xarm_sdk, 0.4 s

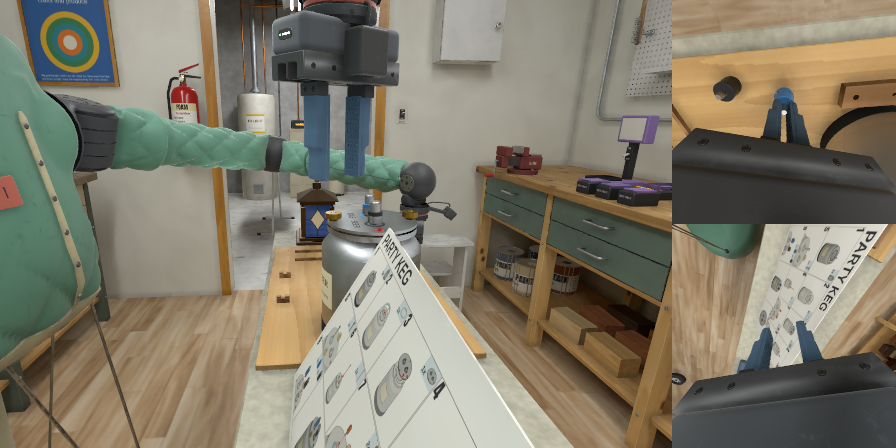R 592 -135 1144, -1 0 -100, 75 67 0, 34. L 766 380 836, 0 0 -100, -20 -98 0, 8. Base. Camera 598 -499 1189, -2 96 -27, 100 2 1
right.set_servo_cartesian([591.8, -134.8, 1143.8, -179.8, -0.3, 131.8])
right.set_gripper_position(263)
left.set_servo_cartesian([766.0, 380.4, 836.1, 179.9, 0.3, -11.3])
left.set_gripper_position(65)
base.move(0.0, 0.0, 0.0)

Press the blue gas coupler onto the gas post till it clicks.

right.set_servo_cartesian([591.5, -135.0, 1143.9, -179.8, -0.3, 131.8])
left.set_servo_cartesian([748.6, 356.6, 928.6, 180.0, 0.3, -11.4])
left.set_gripper_position(0)
base.move(0.1, 0.0, 0.0)
